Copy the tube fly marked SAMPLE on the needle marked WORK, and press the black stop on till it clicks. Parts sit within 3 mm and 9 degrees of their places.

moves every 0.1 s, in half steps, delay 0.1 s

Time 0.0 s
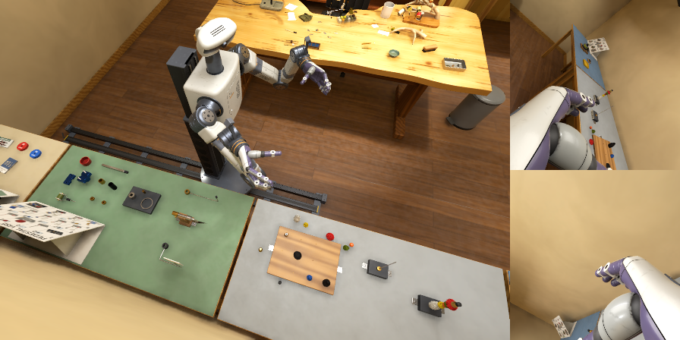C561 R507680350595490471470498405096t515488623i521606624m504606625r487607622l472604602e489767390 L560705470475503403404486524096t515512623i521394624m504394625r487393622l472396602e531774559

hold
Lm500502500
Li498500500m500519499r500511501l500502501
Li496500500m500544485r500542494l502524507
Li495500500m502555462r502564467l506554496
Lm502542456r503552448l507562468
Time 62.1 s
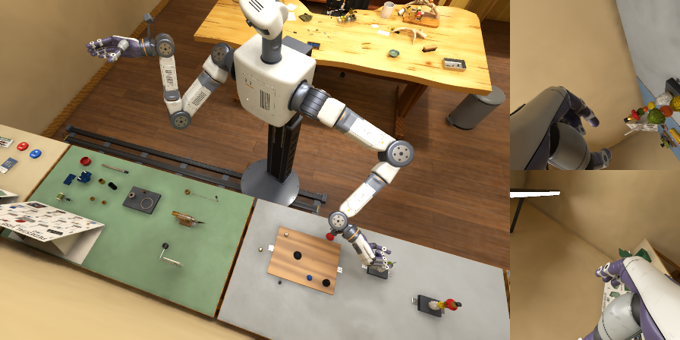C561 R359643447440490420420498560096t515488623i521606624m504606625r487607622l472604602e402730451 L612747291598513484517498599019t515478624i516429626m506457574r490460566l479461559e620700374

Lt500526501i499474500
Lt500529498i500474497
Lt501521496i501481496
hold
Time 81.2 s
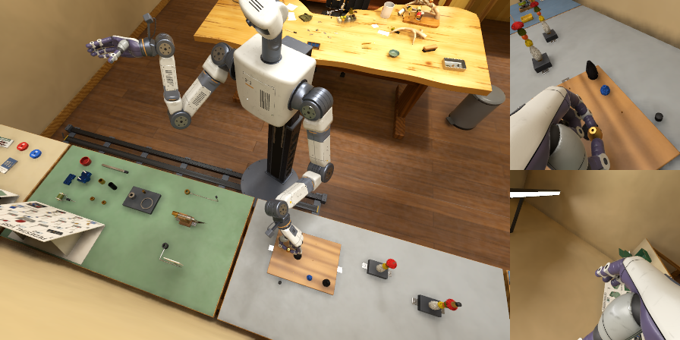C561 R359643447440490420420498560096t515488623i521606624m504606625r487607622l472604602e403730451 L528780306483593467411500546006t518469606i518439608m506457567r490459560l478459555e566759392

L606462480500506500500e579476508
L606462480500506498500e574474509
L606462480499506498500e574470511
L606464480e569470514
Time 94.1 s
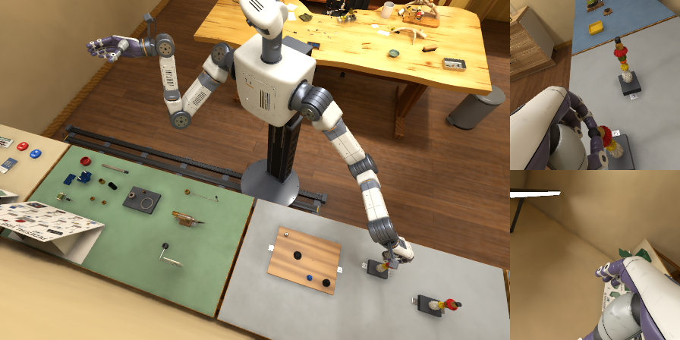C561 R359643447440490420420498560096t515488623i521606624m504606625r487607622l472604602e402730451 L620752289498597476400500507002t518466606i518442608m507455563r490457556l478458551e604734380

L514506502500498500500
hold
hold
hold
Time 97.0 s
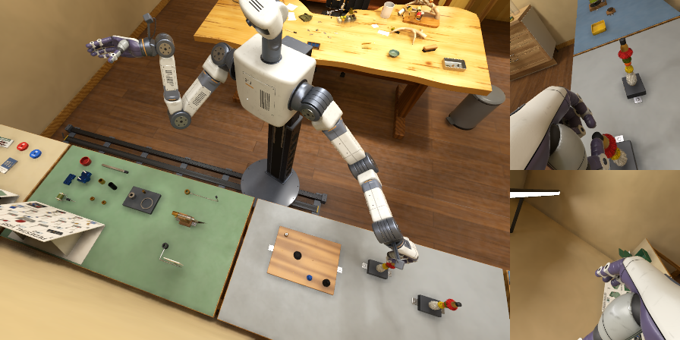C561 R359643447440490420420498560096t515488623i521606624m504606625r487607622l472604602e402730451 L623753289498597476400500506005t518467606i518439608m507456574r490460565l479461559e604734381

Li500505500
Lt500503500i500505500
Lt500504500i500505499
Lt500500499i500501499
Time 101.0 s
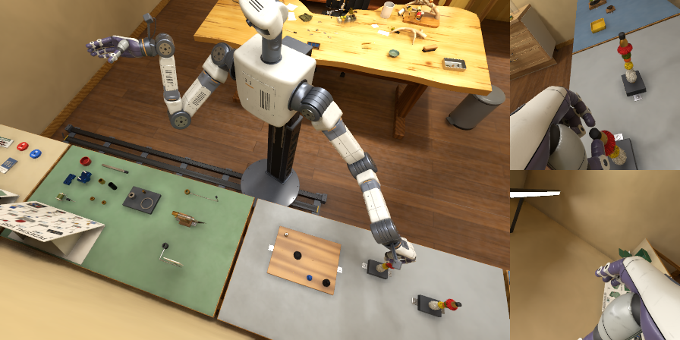C561 R359643447440490420420498560096t515488623i521606624m504606625r487607622l472604602e402730451 L623757289499597476400500506009t518470606i517435608m507456574r490460566l479461560e604736382

hold
Lt500495500i501505500
hold
Li501505500
Lt500502500i500505500
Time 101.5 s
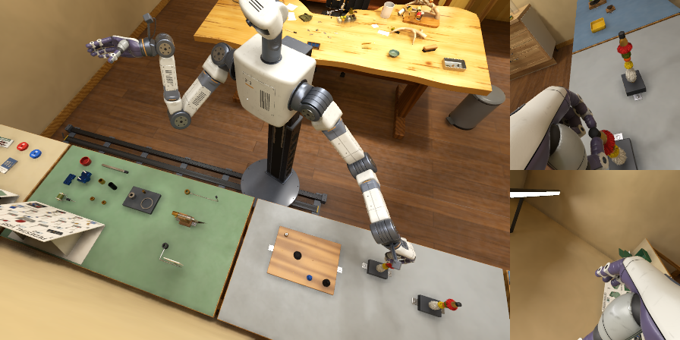C561 R359643447440490420420498560096t515488623i521606624m504606625r487607622l472604602e402730451 L623757289499597476400500506004t517467607i518440608m507456574r490460566l479461560e604736382

Li500501500
Lt500499498i500503498m500500499r500500499l500500499
Lt500495497i501505496m500500497r500500497l500500497
Lt501493497i502507496
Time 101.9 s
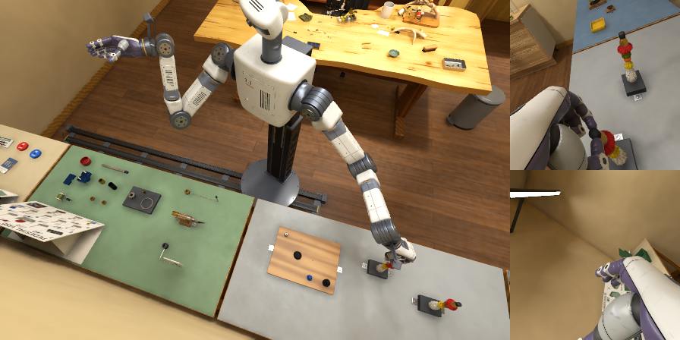C561 R359643447440490420420498560096t515488623i521606624m504606625r487607622l472604602e402730451 L623757289499597476400500506004t517468606i518441608m507456573r490460566l479461559e604736382

L500496500i501506497m500500497r500500497
L500490500t501494498i501508497m500500497r500500497l501499498
L500488500t501493498m500500497l501499498
Lt501493497m500500497r500500497l501499498
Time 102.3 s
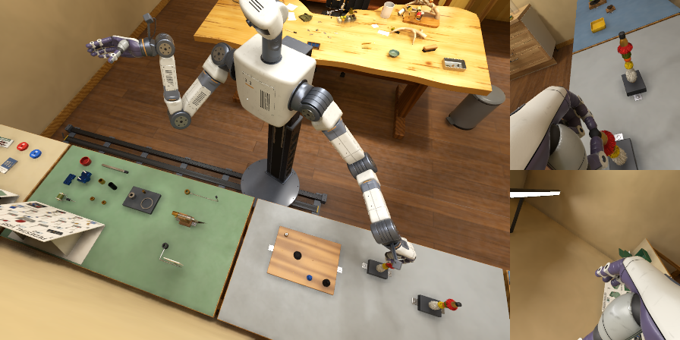C561 R359643447440490420420498560096t515488623i521606624m504606625r487607622l472604602e402730451 L623757289499597476400500506002t518467606i518442608m507456569r490460562l479460556e604736382

Lt501492496i502509495m500500497r500500497l500500498
Lm500500497l500500498
Lt501491496m500500497r500499497l500500498
hold
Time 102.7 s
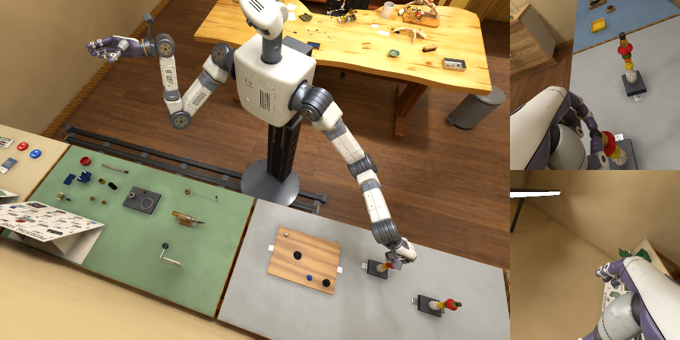C561 R359643447440490420420498560096t515488623i521606624m504606625r487607622l472604602e402730451 L623757289499597476400500506002t517467607i519443608m507456566r490460559l479460554e604736382

L498498500m500499498l500499498
L498502500t501493497i501507497
Lt500498499i500502499m500500501l500500501
Lt500501500i500499500r500500501
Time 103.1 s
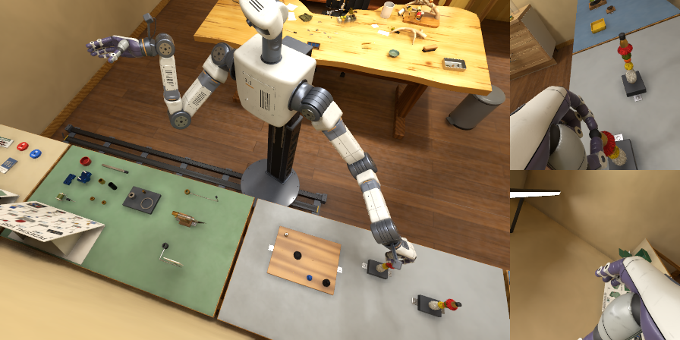C561 R359643447440490420420498560096t515488623i521606624m504606625r487607622l472604602e402730451 L623757289499597476400500506003t517466607i519442609m507455563r490459557l478459552e604736382

Lt500504501i500497499
Lt500506501i500495499
L500502502t500508501i499491499m500501504r500500503l501501502
Lt501503499i499493499m500500506r500500504l501502503
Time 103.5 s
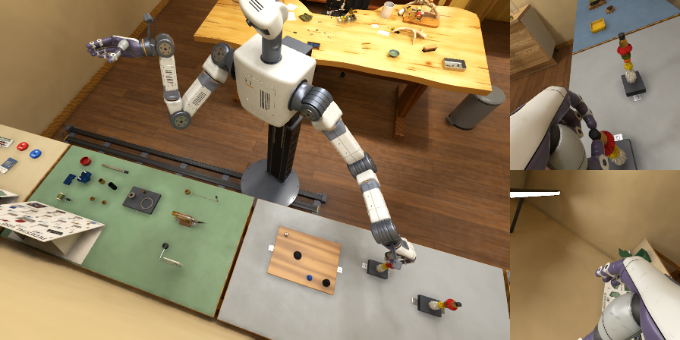C561 R359643447440490420420498560096t515488623i521606624m504606625r487607622l472604602e402730451 L623757289499597476400500506011t517473608i518436608m507456566r490459559l478460554e603736382

Li499497500m499500506r500501503
L500498500t500504499i499495500m499500505r500500502l500501503
L500484500t498511501i498488501r500500502
L495464503t498510501m500500502r500500502
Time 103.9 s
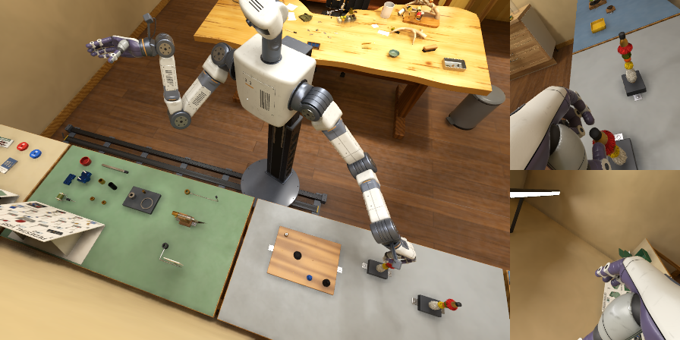C561 R359643447440490420420498560096t515488623i521606624m504606625r487607622l472604602e402730451 L623757289499597476400500506017t517476607i517431608m506456572r490459562l479461557e603736382

L479442511t499507501m500500501r500500502l500500502e508486492
L462430521r500500502e508484492
L444430531m500500501r500500502
L435442537
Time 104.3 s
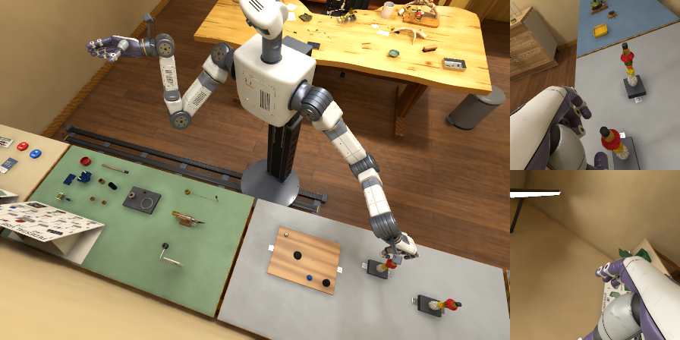C561 R359643447440490421420498560096t515488623i521606624m504606625r487607622l472604602e402730451 L618745292499597475400500506031t516485608i516421609m506457574r490459565l478461559e605733381

L444458531e506490493
L462474519e547452504
L481488510e550444505
Le528468503
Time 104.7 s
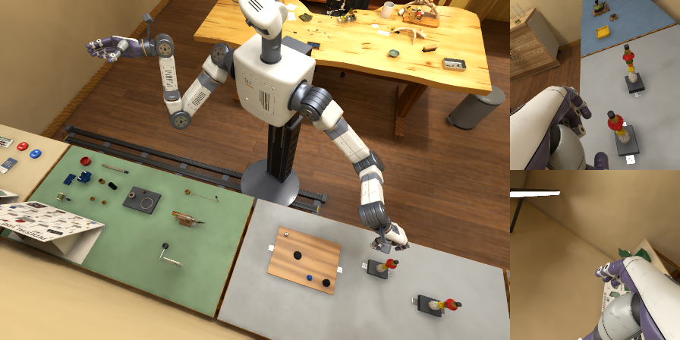C561 R358643447440490420420498560096t515488623i521606624m504606625r487607622l472604602e403730451 L608737297499597475400501506031t516485608i516421609m506456574r490460565l478461559e608730380

hold
hold
hold
hold
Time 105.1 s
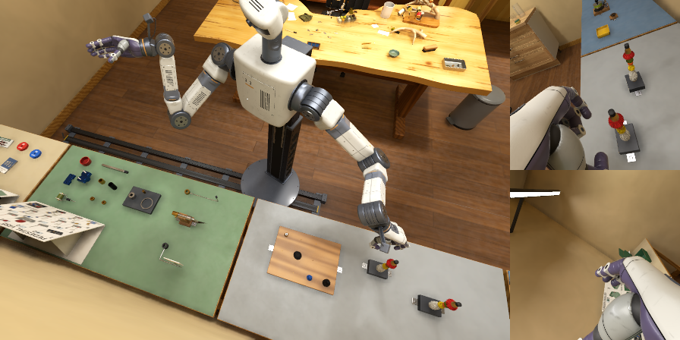C561 R359643447440490420420498560096t515488623i521606624m504606625r487607622l472604602e402730451 L607737298499597476400500506031t516485608i516421609m506456574r490460565l478461559e611726381

hold
hold
hold
hold
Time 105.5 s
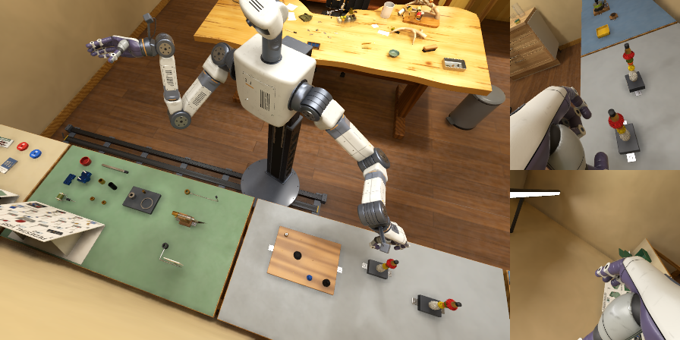C561 R359643447440490420420498560096t515488623i521606624m504606625r487607622l472604602e402730451 L607737298499597476400500506031t516485608i516421609m506456574r490460565l478461559e611726381

hold
hold
hold
hold
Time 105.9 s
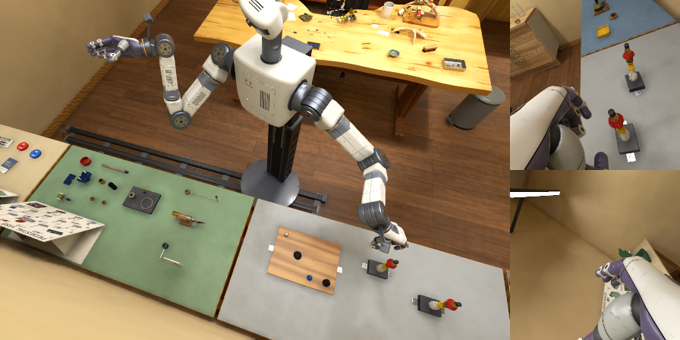C561 R359643447440490420420498560096t515488623i521606624m504606625r487607622l472604602e402730451 L607737298499597476400500506031t516485608i516421609m506456574r490460565l478461559e611726381

hold
hold
hold
hold
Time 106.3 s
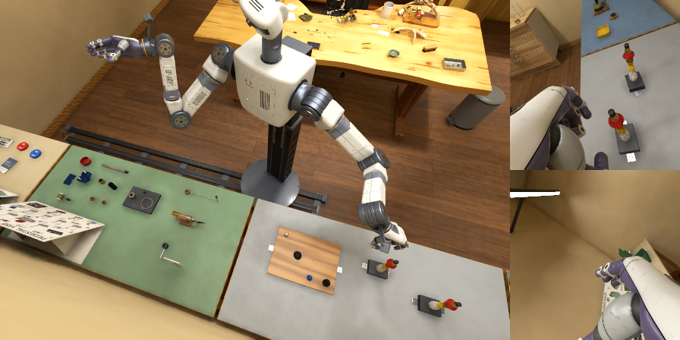C561 R359643447440490420420498560096t515488623i521606624m504606625r487607622l472604602e402730451 L607737298499597476400500506031t516485608i516421609m506456574r490460565l478461559e611726381

done
